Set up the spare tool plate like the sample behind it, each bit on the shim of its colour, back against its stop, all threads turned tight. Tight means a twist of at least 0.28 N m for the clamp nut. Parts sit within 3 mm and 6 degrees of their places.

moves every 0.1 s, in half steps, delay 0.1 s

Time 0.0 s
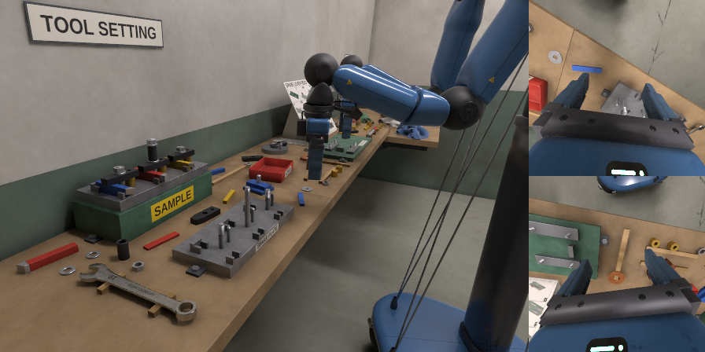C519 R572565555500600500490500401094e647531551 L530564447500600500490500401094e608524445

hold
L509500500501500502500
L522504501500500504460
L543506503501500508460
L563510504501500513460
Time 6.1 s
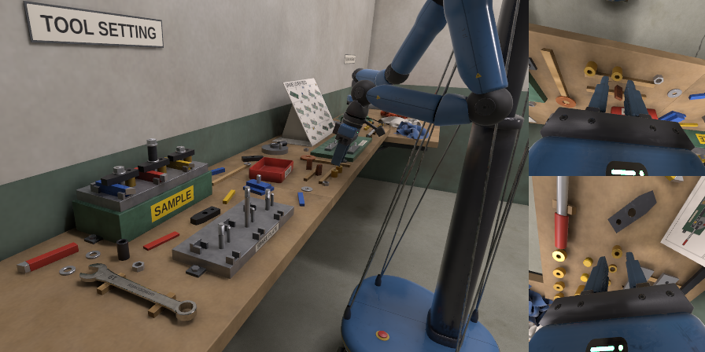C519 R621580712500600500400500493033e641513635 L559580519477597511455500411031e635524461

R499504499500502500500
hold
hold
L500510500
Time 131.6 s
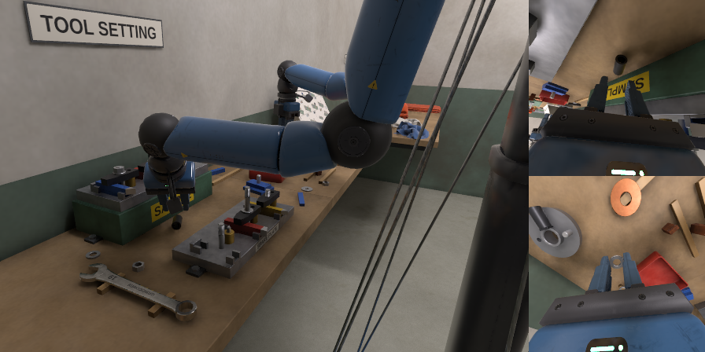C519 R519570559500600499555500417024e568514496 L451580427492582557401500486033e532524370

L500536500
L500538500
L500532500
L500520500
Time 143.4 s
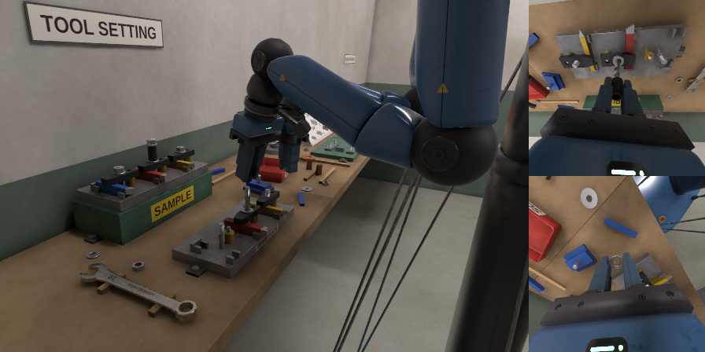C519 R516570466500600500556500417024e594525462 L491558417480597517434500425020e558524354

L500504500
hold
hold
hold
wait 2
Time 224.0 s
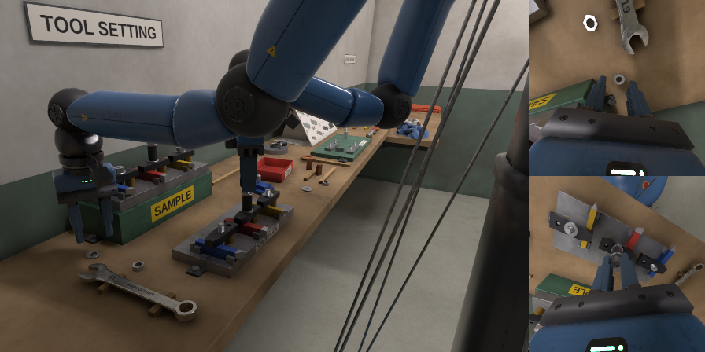C519 R492564417500600500507500400018e566523439 L421581393500600501417500445039e495512365

R497498500501616501500
R497498500501616501500
R497498500500616500500
R497498500500614500500
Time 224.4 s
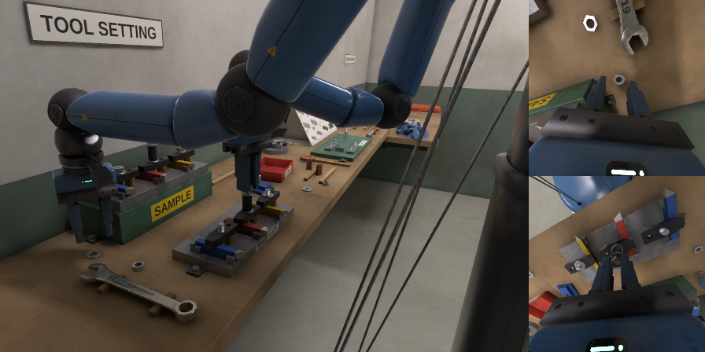C519 R491564417500600500428500431018e566523439 L421581393500600501417500445039e495512365

R499498501501614501500
R499498501501616501500
R499498501500616500500
R499498501500614500500
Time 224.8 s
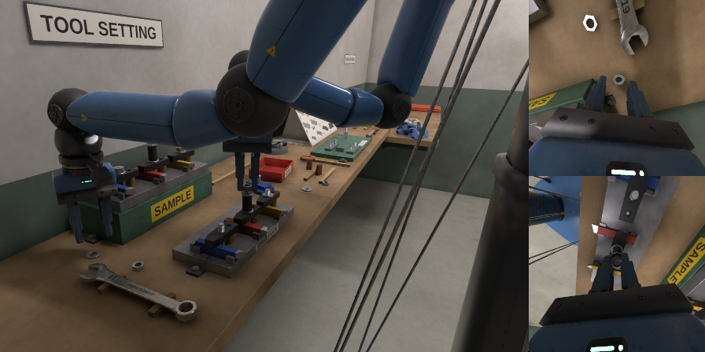C519 R491564416500600500401500511018e566523439 L421581393500600501417500445039e495512365

R499498501501614501500
R500496500501608501510
R500496500500568500509
R500496500500524500500
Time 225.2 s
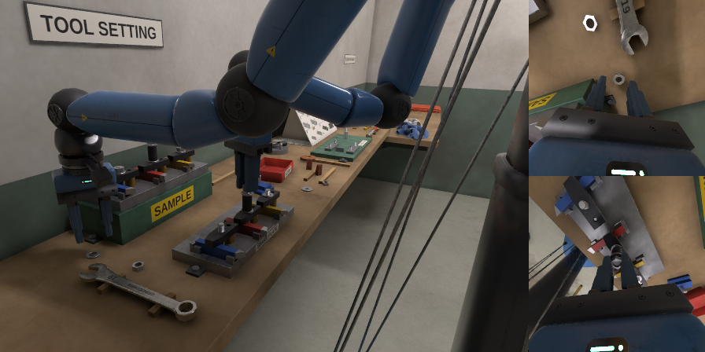C519 R491564417500600500442500582018e566523439 L421581393500600501417500445039e495512365

L501498499
hold
hold
hold
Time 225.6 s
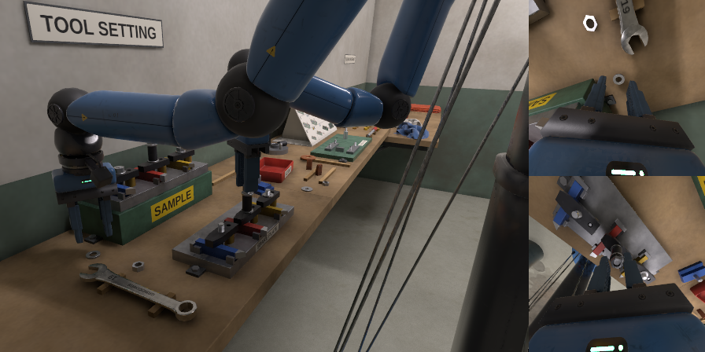C519 R491564417500600500452500587027e566523439 L421581393500600501417500445039e495512365

hold
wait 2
R503502500
hold
hold
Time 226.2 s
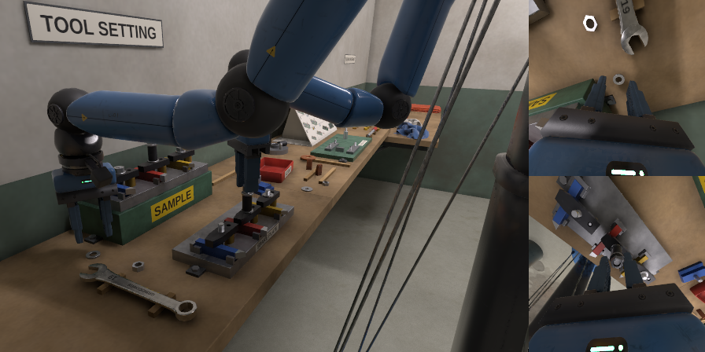C519 R491564417500600500451500587027e566523439 L421581393500600501417500445039e495513365

hold
R500500500500452500500
R500500500500402500500
R500500500500386500500
R500498500500386500500
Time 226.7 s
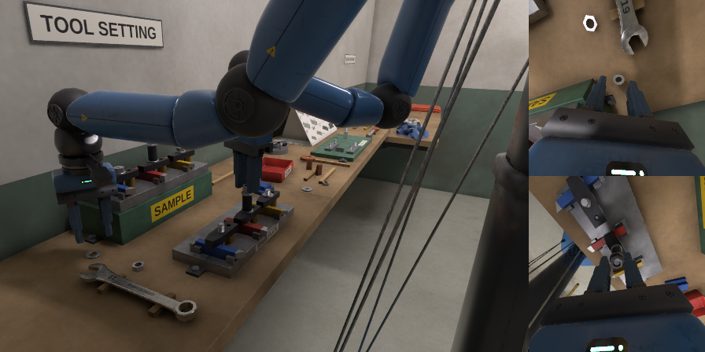C519 R491564417500600500424500565027e566523439 L421581393500600501417500445039e495513365

R500498500500386500500
R500500500500384500500
R500500500500384500500
R501500499500386500500
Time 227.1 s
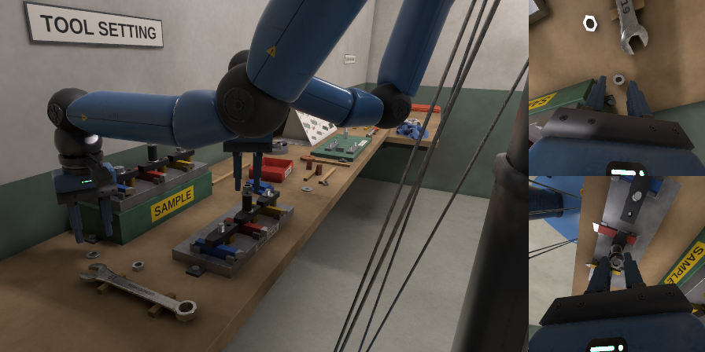C519 R491564417500600500401500483027e566523439 L421581393500600501417500445039e495513365

R501500499500386500500
R500500500500384500500
R500498500500384500500
R500498500500384500500
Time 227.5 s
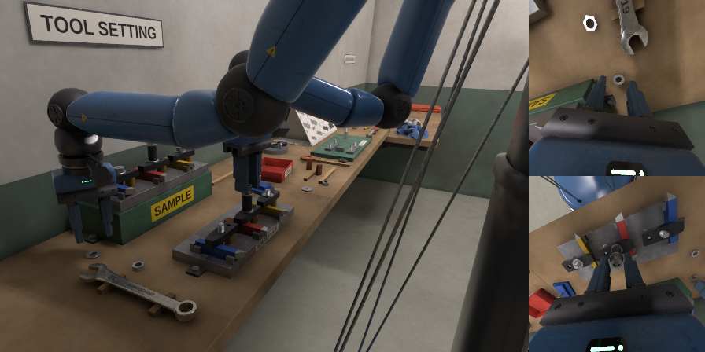C519 R491564416500600500449500414027e566523439 L421581393500600501417500445039e495513365

R500500500500386500500
R500500500500386500500
R500500500500386500500
R500498500500384500500
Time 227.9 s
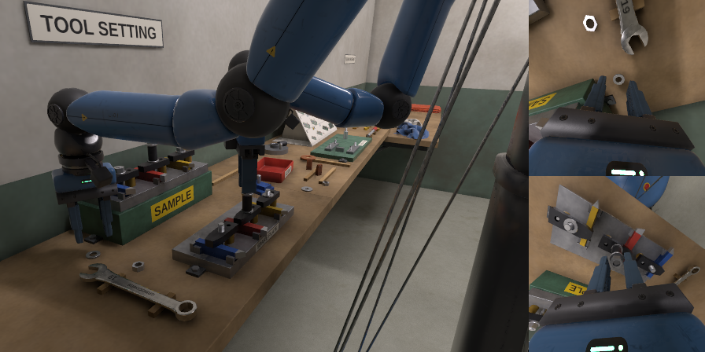C519 R491564416500600500533500406027e566523439 L421581393500600501417500445039e495513365

R501498501501384501500
R501500501501386501500
R501500499501386499500
R501500499501384499500
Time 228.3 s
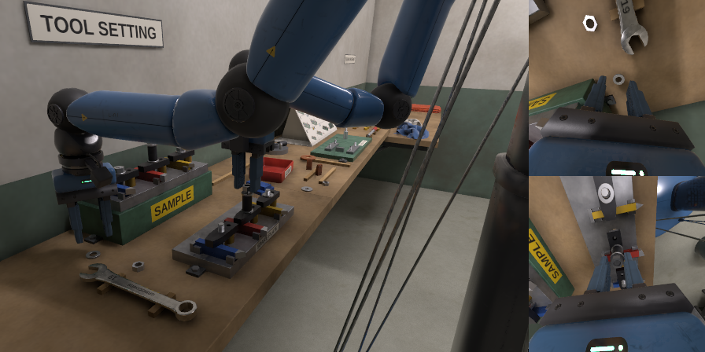C519 R491564417500600500594500465027e566523439 L421581393500600501417500445039e495513365

R500500500500384500500
R500500500500386500500
R500498500500386500500
R500498500500392500486
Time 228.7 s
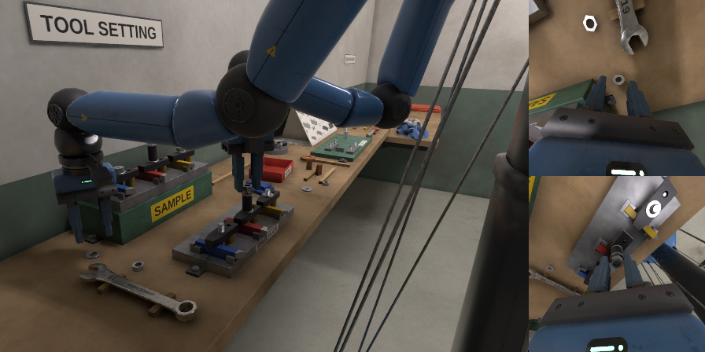C519 R491564417500600500587500549027e566523439 L421581393500600501417500445039e495513365

R500500500500432500500
hold
hold
hold
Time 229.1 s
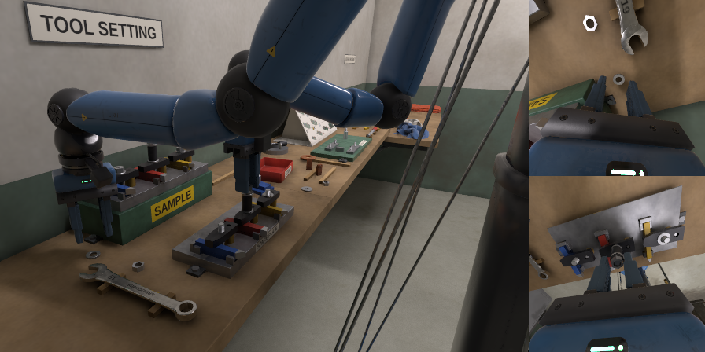C519 R491564417500600500551500586023e566523439 L421581393500600501417500445039e495513365

hold
hold
R501498499500500500492
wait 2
R500498500499548501500
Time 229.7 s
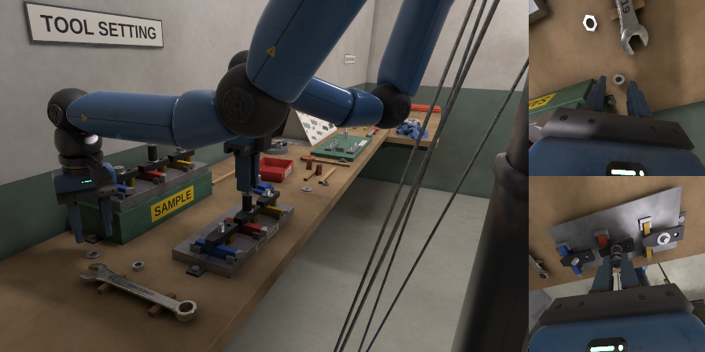C519 R491564417500600500551499586018e566523439 L421581393500600501417500445039e495513365

R500498500499596501500
R501498499500614500500
R501498499500614500500
R500498497500614500500
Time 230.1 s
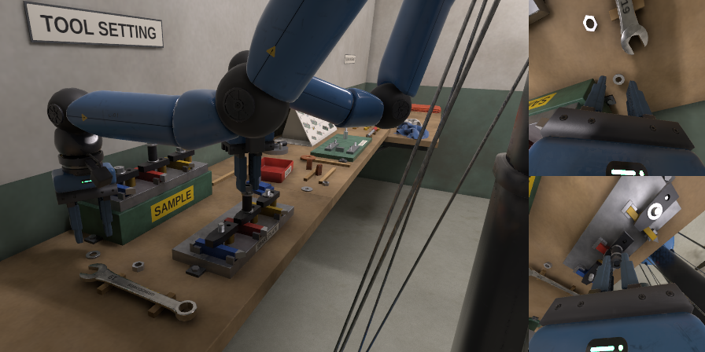C519 R491564417500600500594500534018e566523439 L421581393500600501417500445039e495513365

R500498497500616500500
R500498497500616500500
R499498499500614500500
R499498499500614500500
